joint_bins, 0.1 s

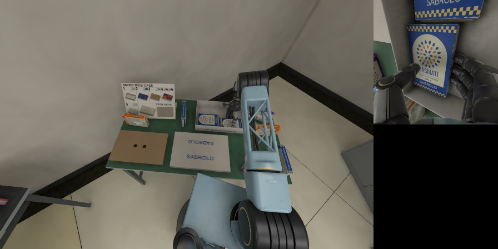R joints -15 75 -13 63 11 68 -12, 775 84 49, -41 -10 -91, 88 21 -42, 77, tips 0 -51 176, 30 49 178, 0 49 178, -30 50 178. Torso joints 727. Base. Camera 7 226 1019, 52 17 -83, 32 -95 0

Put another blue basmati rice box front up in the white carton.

127 130 128 122 128 132 130 127 128 128 128 128 128 128 128 128 128 128 128 128 128 128 128 128
